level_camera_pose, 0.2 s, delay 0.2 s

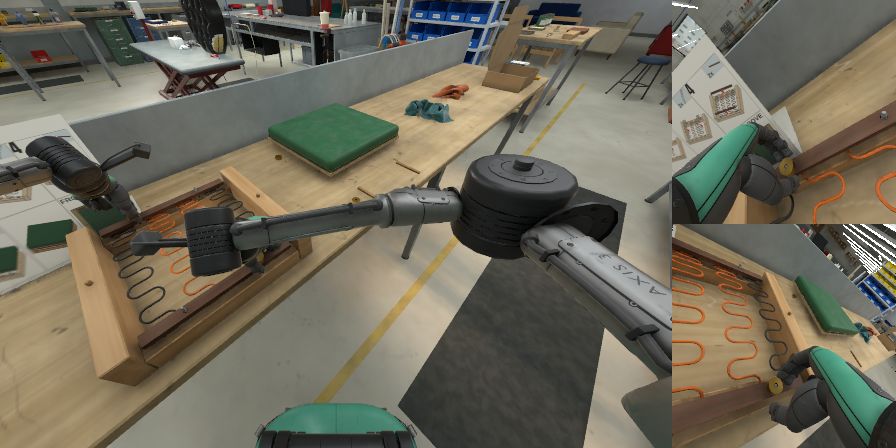R -151 385 265, 1 100 3, -2 -3 100, 34, tips 15 23 124, 24 71 125, 6 71 125, -10 40 66, -21 39 59. L -502 385 394, -3 100 1, 76 3 -65, 28, tips 18 -26 124, 23 -69 125, 6 -70 126, -10 -42 57, -22 -41 53. Base. Head 0 38. Camera 466, 0 73 68, 100 0 0
R462596316501600503498497600034t500500500i500500500m500500500r500500500l500500500 L375596349497600501576503435028t500500500i500500500m500500500r500500500l500500500 B500500500 E500500

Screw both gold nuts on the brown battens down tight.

R462596316500600503498497600034 L374596349496600499599504486028t497500500m500502499r500502508l501502505
